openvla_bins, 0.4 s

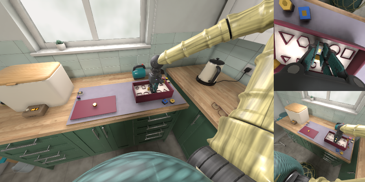R 130 -10 739, 0 74 67, -98 14 -15, 15. Base. Head -20 42. Camera 582, 0 -74 -67

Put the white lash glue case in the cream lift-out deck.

128 134 134 128 128 128 20 128 128 128 128 128
